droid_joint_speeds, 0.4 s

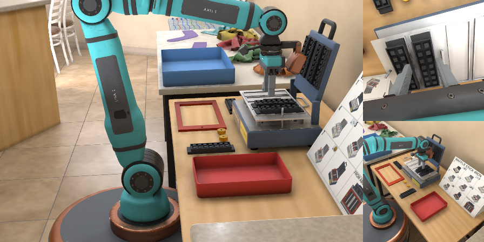R joints -21 -16 119 0 77 -3, 460 152 163, 0 -1 -100, -41 91 -1, 49. Camera 764 -1367 639, -35 87 -35, 93 36 -3

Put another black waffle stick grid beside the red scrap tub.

[-0.01, 0.00, 0.00, 0.00, 0.00, 0.01, 0.56]
